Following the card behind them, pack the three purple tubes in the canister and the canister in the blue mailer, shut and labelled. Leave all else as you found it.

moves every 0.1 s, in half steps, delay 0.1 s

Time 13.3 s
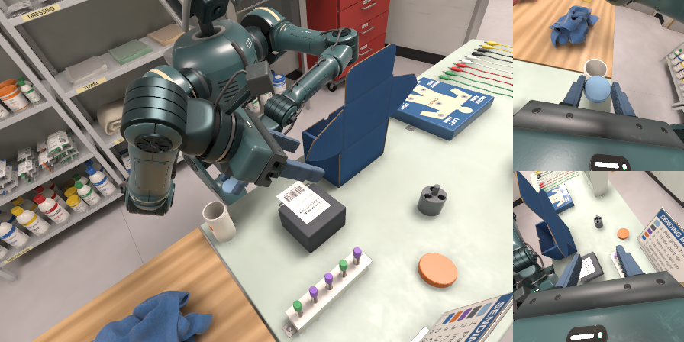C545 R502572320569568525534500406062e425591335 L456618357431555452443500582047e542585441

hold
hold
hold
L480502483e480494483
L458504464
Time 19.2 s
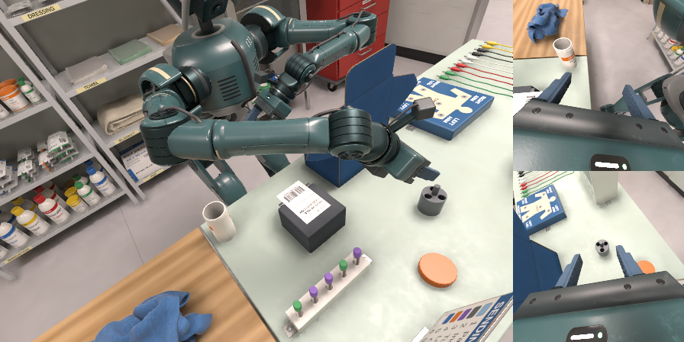C545 R559607342568568525535500406062e446566343 L471612395426556462464514592094e561586467

R577546530 L547558587502494502500
R559538524 L546564583502492502500
R533522510 L545572576504490502500
R512506504 L541576570504490502500
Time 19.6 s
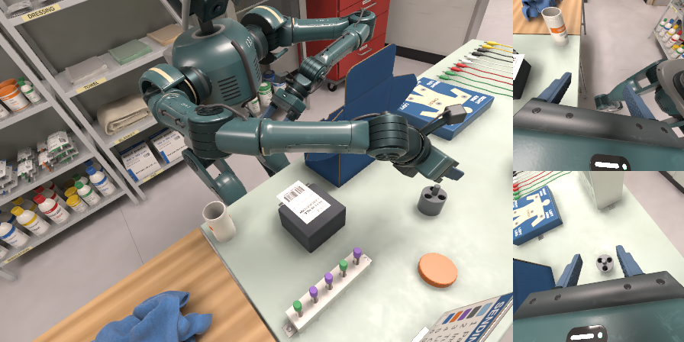C545 R574617348568568525535500406062e462573350 L481625413428555458458513590094e568593491

L538584563503488504500
L537588559503484504500
L533594553503482504500
R498500498 L531598544501480504500
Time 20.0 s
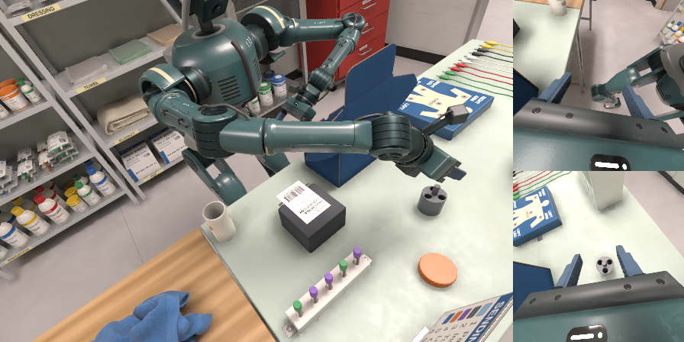C545 R575617348569568525535500406062e464574351 L490646428431554451447509584094e564603519

L530604534501478504500e477522553
L527606526503474504500e479524538
L526610514503470504500
L526608505503466506500
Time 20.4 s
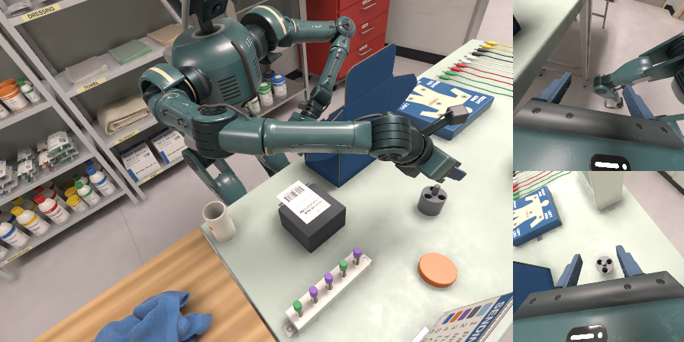C545 R574617348569568525535500406062e464574351 L495666433438552441433506574094e560608527

L528598500501460506500
L533584496499456508500
L538554503497460508500
L544528516495464505500
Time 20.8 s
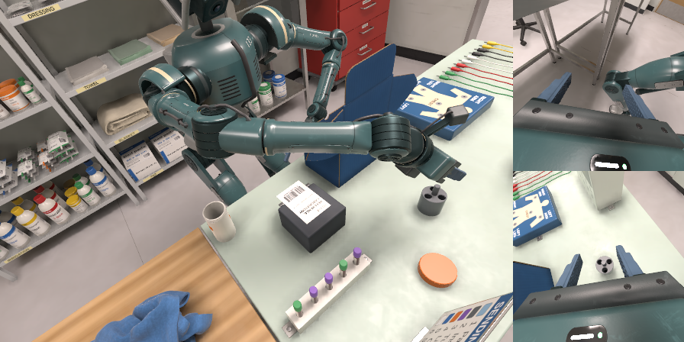C545 R574617348569568525535500406062e464574351 L503686433457548423413501549094e550622535

L545508528496470503500
L544496534498476504500
L545484538496480501500
L549478545496482501500
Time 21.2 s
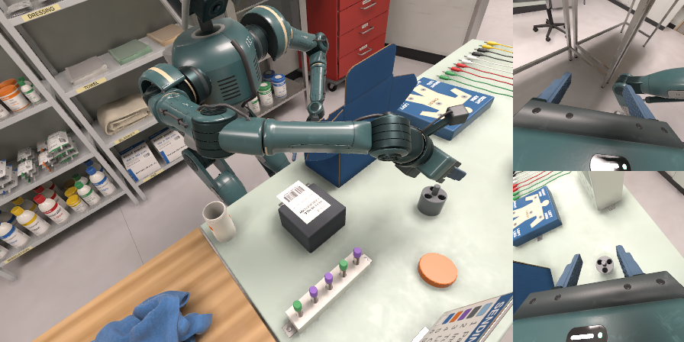C545 R574617348569568525535500406062e464574351 L512686439470546416406500534094e539624547

L552474551496484501500
L555470556494484501500
L553470557494484501500
L547472555496486501500
